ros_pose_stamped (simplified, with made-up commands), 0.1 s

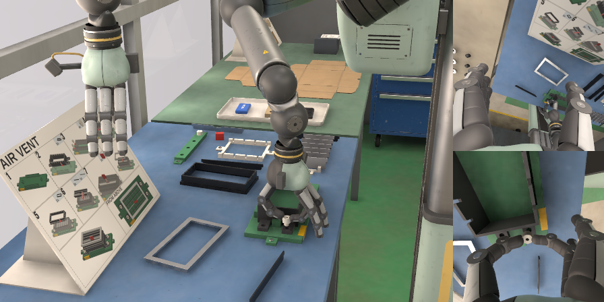R 222 125 41, 0 0 -100, -99 13 0, 11, tips 0 -17 129, 23 77 145, 0 12 131, -23 77 145. L 479 392 325, -1 1 -100, 34 -94 -1, 126, tips 0 76 145, 23 -74 147, 0 -74 147, -23 -74 147. Base. Camera 21 1254 679, 26 -89 -38, -96 -28 -2
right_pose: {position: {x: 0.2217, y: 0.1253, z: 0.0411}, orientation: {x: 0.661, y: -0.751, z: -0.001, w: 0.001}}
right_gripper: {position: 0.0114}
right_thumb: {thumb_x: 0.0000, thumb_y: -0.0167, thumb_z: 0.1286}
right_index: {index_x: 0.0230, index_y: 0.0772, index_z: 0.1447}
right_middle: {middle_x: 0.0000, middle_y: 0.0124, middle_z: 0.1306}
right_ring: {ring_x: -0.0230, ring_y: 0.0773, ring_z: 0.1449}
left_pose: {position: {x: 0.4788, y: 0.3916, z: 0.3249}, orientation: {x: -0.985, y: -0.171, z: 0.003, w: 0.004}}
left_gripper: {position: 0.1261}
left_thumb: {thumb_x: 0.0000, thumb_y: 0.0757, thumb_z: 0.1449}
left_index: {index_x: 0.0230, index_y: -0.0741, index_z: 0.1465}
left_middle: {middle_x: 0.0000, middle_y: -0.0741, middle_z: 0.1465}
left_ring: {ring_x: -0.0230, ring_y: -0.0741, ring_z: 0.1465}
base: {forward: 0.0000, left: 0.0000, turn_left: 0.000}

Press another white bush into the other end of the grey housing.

right_pose: {position: {x: 0.2216, y: 0.1253, z: 0.0419}, orientation: {x: 0.661, y: -0.751, z: -0.002, w: 0.000}}
right_gripper: {position: 0.0000}
right_thumb: {thumb_x: 0.0000, thumb_y: 0.0019, thumb_z: 0.1159}
right_middle: {middle_x: 0.0000, middle_y: -0.0174, middle_z: 0.1063}
right_ring: {ring_x: -0.0230, ring_y: 0.0773, ring_z: 0.1448}
left_pose: {position: {x: 0.4786, y: 0.3916, z: 0.3250}, orientation: {x: -0.985, y: -0.171, z: 0.003, w: 0.004}}
